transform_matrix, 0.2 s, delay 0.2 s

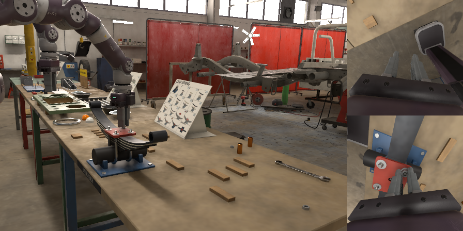R 549 12 152, 0 0 -100, 86 52 0, 16. L 338 296 265, -1 0 -100, -55 -84 0, 32. Base. Camera 121 -1068 425, 51 84 -20, 86 -52 2
right matrix: -0.515 0.857 0.004 0.549 0.857 0.515 -0.001 0.012 -0.003 0.004 -1.000 0.152; gripper: 0.016
left matrix: 0.838 -0.546 -0.010 0.338 -0.546 -0.838 0.001 0.296 -0.009 0.004 -1.000 0.265; gripper: 0.032
base: 0.000 0.000 0.000

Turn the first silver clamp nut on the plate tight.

right matrix: 0.342 0.940 0.000 0.547 0.940 -0.342 0.005 0.012 0.005 -0.002 -1.000 0.152; gripper: 0.000
left matrix: 0.838 -0.546 -0.010 0.338 -0.546 -0.838 0.002 0.296 -0.009 0.004 -1.000 0.265
